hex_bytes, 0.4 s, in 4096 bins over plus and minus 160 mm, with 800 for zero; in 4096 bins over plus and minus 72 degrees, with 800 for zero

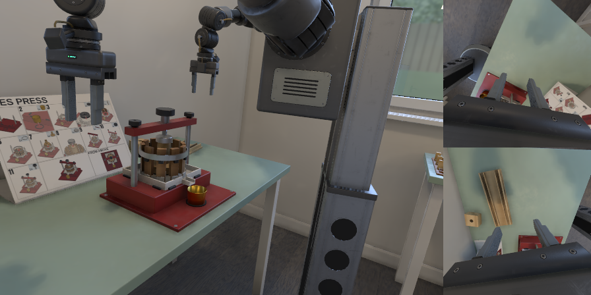R -68 118 1263, 0 100 0, 96 0 -29, 67. L -250 119 556, 0 100 0, -97 0 23, 44. Base. Camera 1174, 2 27 96, 100 -9 0

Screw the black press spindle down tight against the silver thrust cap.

85B810809800800800629800800800800800800998800800800
